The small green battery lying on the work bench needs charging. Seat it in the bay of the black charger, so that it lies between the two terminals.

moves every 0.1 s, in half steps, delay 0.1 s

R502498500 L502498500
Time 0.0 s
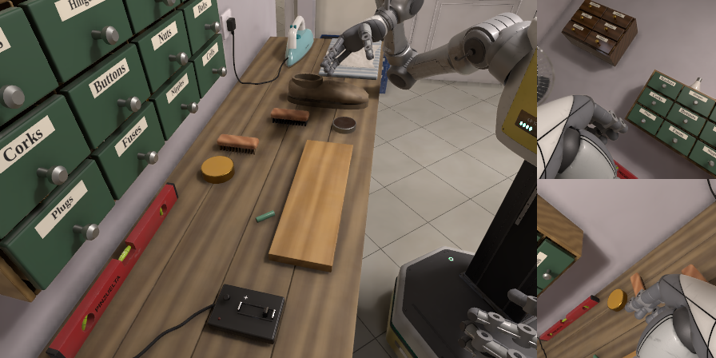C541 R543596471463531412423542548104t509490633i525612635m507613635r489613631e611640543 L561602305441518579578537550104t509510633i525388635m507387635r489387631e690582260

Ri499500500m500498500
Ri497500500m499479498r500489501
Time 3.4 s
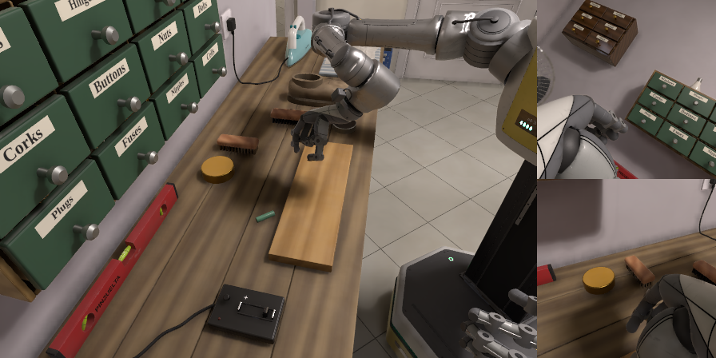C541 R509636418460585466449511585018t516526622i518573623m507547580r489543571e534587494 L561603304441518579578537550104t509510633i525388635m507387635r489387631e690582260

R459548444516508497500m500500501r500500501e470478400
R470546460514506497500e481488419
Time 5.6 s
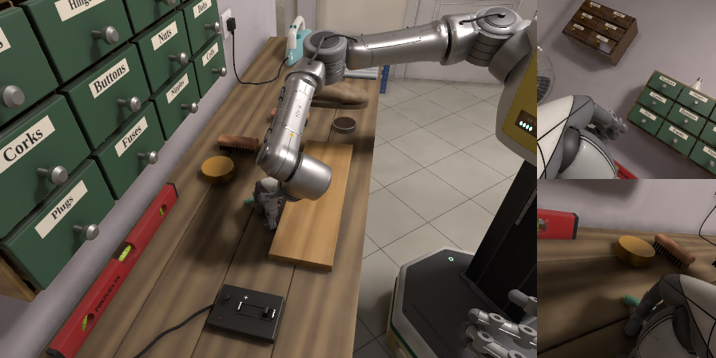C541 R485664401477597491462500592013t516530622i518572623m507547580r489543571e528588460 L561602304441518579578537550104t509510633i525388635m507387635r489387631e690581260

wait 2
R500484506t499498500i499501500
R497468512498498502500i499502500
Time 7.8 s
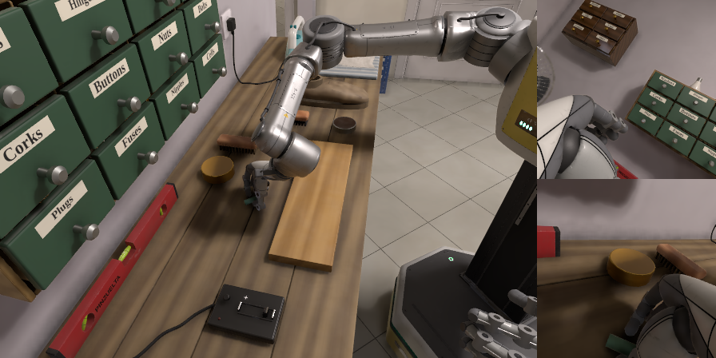C541 R478664417472595487457500590012t516531622i518570623m507547580r489543571e529586476 L561602304441518579578537550104t509510633i525388635m507387635r489387631e690581260

Rt501504500i500496500
Rt501504500i500496500
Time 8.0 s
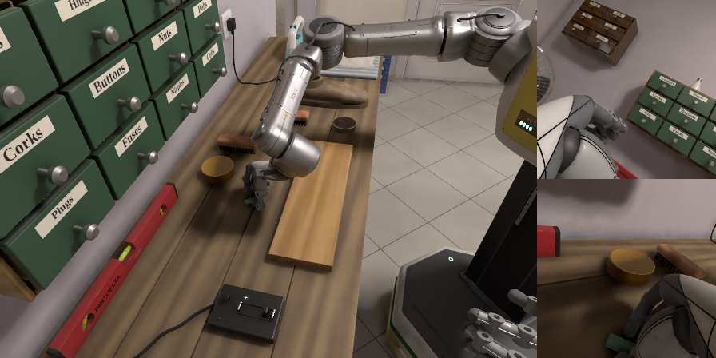C541 R478664417472595487457500590008t517533622i519568623m507547580r489543571e529586476 L561602304441518579578537550104t509510633i525388635m507387635r489387631e690581260

Rt501504501i500496501
Rt500504501i500496501
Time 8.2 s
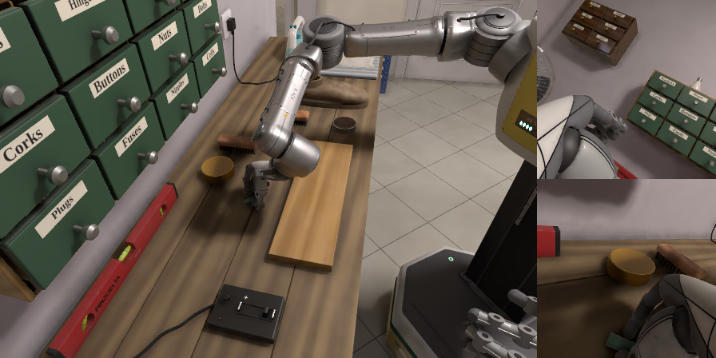C541 R478664417472595487457500590005t517535622i519566623m507547580r489543571e529586476 L561602304441518579578537550104t509510633i525388635m507387635r489387631e690581260

Rt500504500i500496500
Rt500501500i500499500
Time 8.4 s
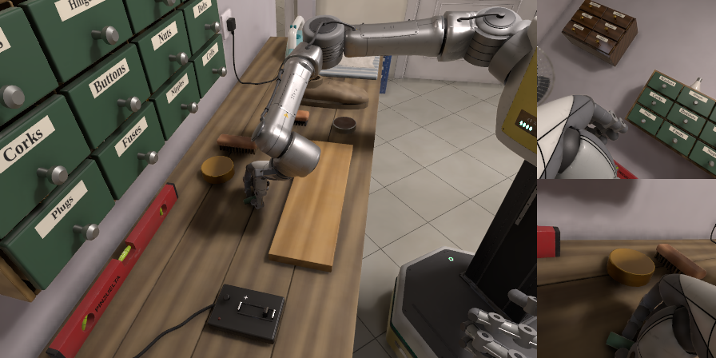C541 R478664417472595487457500590002t517537623i519565624m507547580r489543571e529586476 L561602304441518579578537550104t509510633i525388635m507387635r489387631e690581260

Rt500504498i500496498r500500499
Rt500508497i501493496m500500497r500500497
Rt501510496i502490495
Rt501509497m500500496r500500497
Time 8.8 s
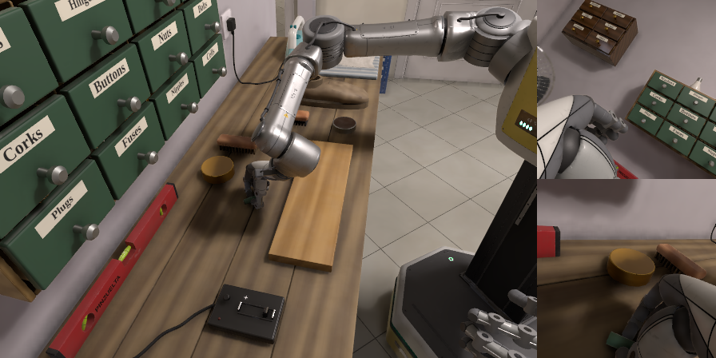C541 R478664417472595487457500590000t518539622i519563623m507547578r489544569e529586476 L561602304441518579578537550104t509510633i525388635m507387635r489387631e690581260

R500496502t500506498i501494498m500500497r500500497
R500488502t500503499i500497499m500500497r500500497
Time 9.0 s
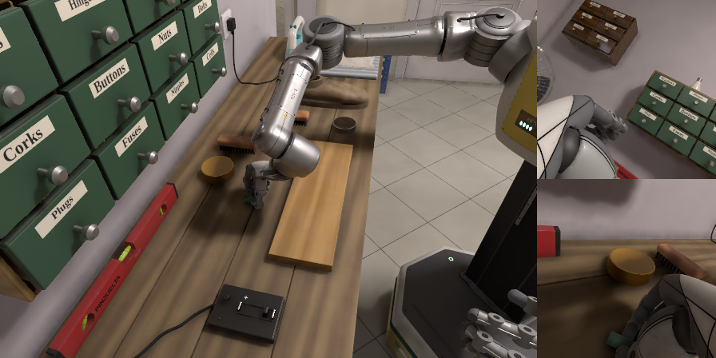C541 R478664417472595487457500590000t518539622i519563623m507547577r489544568e529586476 L561602304441518579578537550104t509510633i525388635m507387635r489387631e690581260

R502480502t500503499m500500497r500500497
R502470502m500500497r500501497
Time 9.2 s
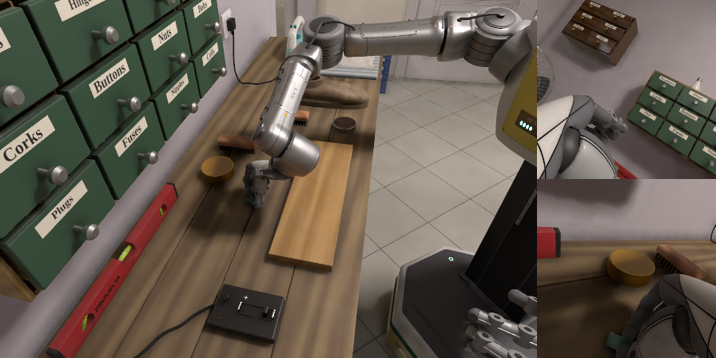C541 R478663417472595487457500590000t518539622i519562623m507547575r489544566e529585476 L561602304441518579578537550104t509510633i525388635m507387635r489387631e690581260

R502470502500496502500t500503499m500500497
R502478502498488506500t500503499m500501498
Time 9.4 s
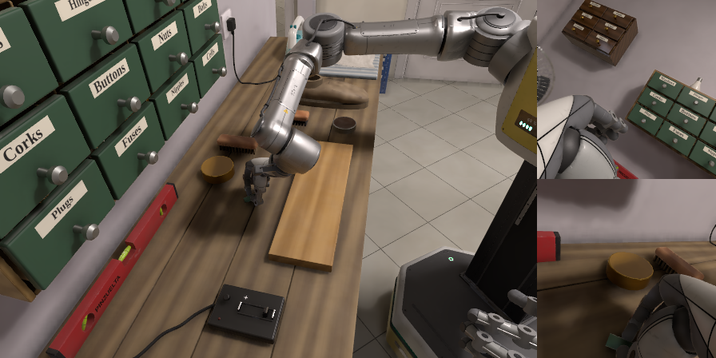C541 R478659417472595487457500590000t518539622i519562623m507547572r489544564e529583477 L561602304441518579578537550104t509510633i525388635m507387635r489387631e690581260

R502484500498478508500t500503499r500501499
R504484496497470512500
